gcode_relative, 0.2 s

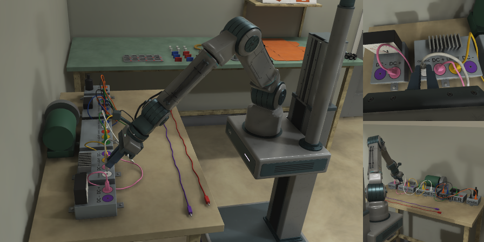R 688 222 896, 64 -2 -77, -3 -100 0, 11. Base. Camera 715 1209 1580, -22 -85 -48, -97 22 5

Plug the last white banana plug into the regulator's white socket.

G91 G1 X0.0 Y0.0 Z0.0 A0.0 B0.0 C0.0 S0.0
